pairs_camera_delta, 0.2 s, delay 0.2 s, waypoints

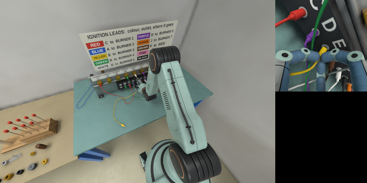R 8 -71 900, -34 -40 85, 72 -69 -3, 5, tips 0 -12 133, 7 4 133, -10 5 134. Base. Camera 1547, 0 -62 -78

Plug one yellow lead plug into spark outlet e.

position x=-4 y=-9 z=+7 rotation rx=+0.1 ry=-0.1 rz=+0.0 grip=-5 thumb thumb_x=+0 thumb_y=+6 thumb_z=-3 index index_x=-6 index_y=-3 index_z=-4 middle middle_x=+8 middle_y=-4 middle_z=-5 | base forward=+0 left=+0 turn_left=+0.0
